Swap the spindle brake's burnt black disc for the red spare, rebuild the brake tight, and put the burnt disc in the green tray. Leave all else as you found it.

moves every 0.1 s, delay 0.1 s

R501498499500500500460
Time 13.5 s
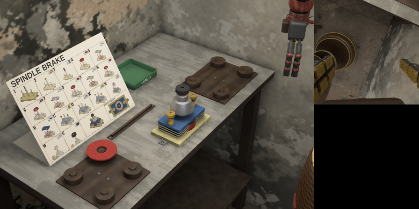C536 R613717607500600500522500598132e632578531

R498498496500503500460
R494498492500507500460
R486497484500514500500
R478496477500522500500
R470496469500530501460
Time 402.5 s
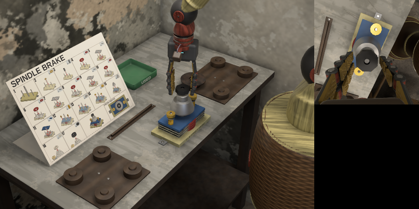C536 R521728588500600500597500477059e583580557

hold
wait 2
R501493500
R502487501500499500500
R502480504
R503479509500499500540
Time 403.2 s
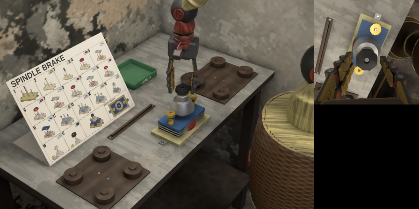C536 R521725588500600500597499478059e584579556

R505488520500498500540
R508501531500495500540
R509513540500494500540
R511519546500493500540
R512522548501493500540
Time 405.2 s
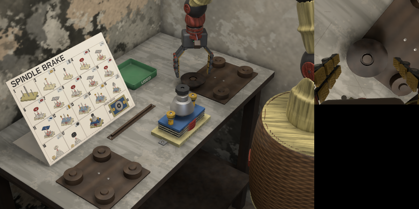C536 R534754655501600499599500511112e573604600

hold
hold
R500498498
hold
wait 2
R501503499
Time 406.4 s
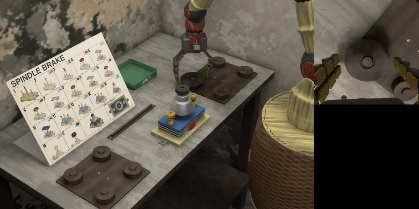C536 R534759655501600500599499511112e572607602

hold
R501498498501500500470
hold
hold
hold
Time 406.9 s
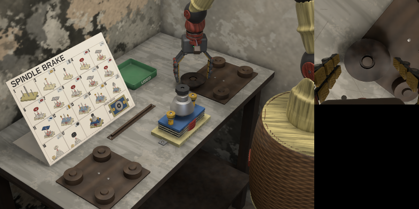C536 R534759655500600500599499511112e572607602

hold
hold
hold
hold
hold
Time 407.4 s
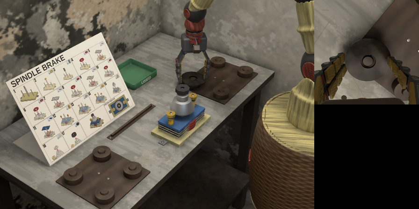C536 R534758655501600501599499511088e572607601

hold
hold
hold
R502500498499500501529
R502497498
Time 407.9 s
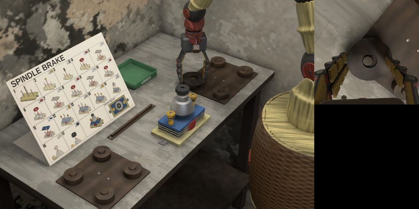C536 R534758655501600500599499511082e572607602

R502495499500500501500
R504493499
R505493499
R505495499
hold
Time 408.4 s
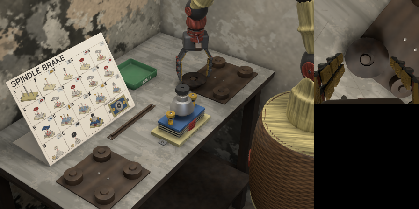C536 R536756655500600500599500511108e574605601

hold
hold
R500502499
R500505498
R500506498
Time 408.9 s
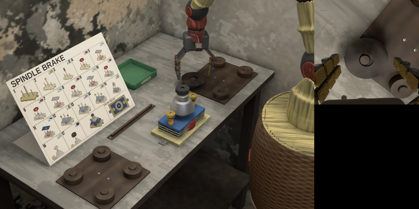C536 R536757655501600500599499511112e574605601

R500505499
R501503499
hold
hold
R501498498500500500470
hold
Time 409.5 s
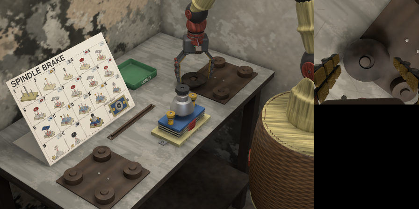C536 R535759655501600500599499511112e573607602

hold
hold
hold
hold
hold
hold
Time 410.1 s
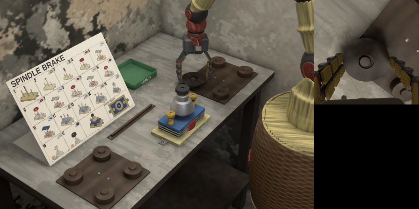C536 R535759655501600500599499511098e573607602

hold
hold
hold
hold
R501494499
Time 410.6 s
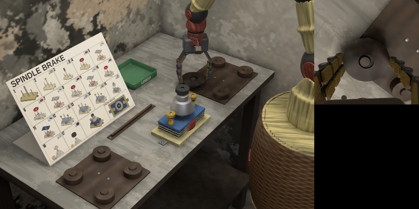C536 R535759655501600500599499511097e573607602

R499489500
R491486502
R481486504
R470488508
R462491510
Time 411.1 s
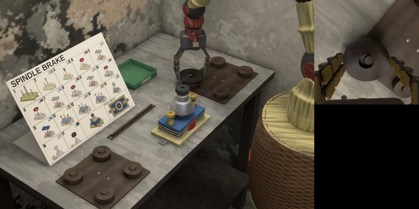C536 R532755656501600500599499511097e572606601

R457494512
R454494513
R453495513
R452495512
R452495512
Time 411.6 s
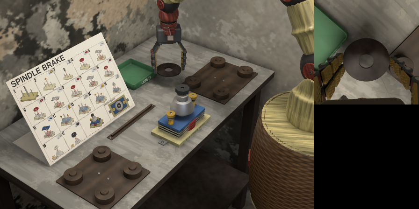C536 R505752663502600499599499511097e557616604

R452494513
R453496513
R456497512
R463501509
R472505507
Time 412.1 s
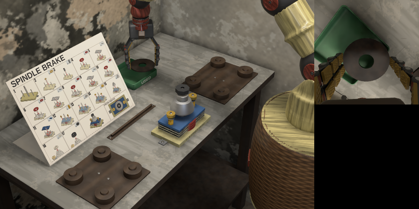C536 R482751669502600500599498511097e547628606

R485508503
R496507501
R501503499
hold
hold
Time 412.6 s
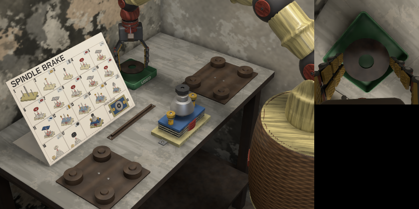C536 R474755671501600500599499511097e542636608

hold
R500505499500499500500
R500511499
R500518498
R500519499
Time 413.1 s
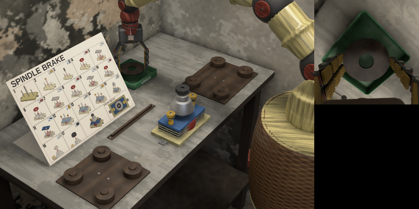C536 R474759671501600500599499512097e541639609

R501516498
R501509499
hold
hold
R501499499500500501510
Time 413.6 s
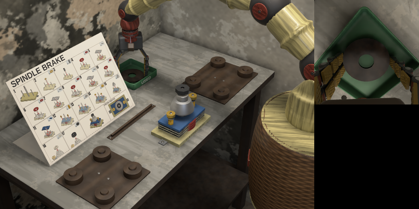C536 R473765671501600500599499512097e541643609

hold
hold
R501499498
hold
R501497499
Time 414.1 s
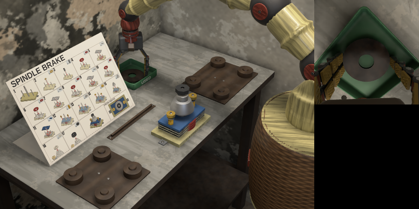C536 R473766671500600500599500512104e541643609

hold
hold
hold
R501492499
R501484498
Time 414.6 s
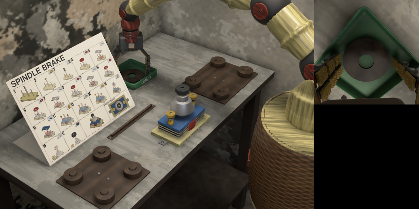C536 R474765671500600500599500512107e541642610

R501471498
R502461497
R508455493
R517457487500500499500
R526460479
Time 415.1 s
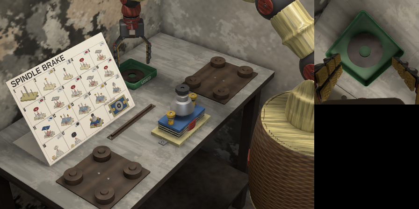C536 R476749669500600500599500512107e544631607

R533464473
R534469473
R530473477
R520481483
R512489489
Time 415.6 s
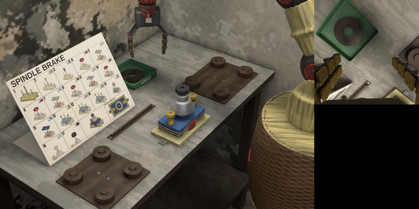C536 R492732658500600501599500512107e556608597

R506495494
hold
hold
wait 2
R501497499
R501497499
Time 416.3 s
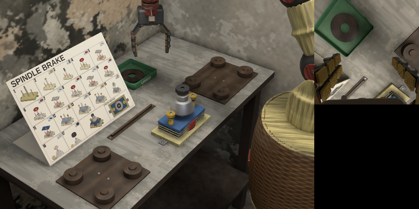C536 R494730656501600500599499512107e558605595

hold
hold
hold
hold
hold
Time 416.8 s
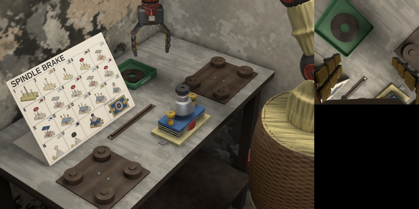C536 R494730656501600500599499512107e559605595

hold
hold
hold
hold
hold
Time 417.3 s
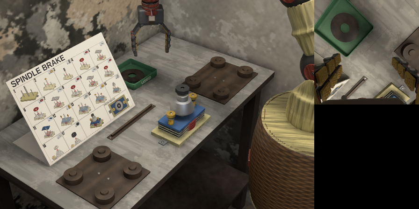C536 R494730656501600500599499512107e559605595

done
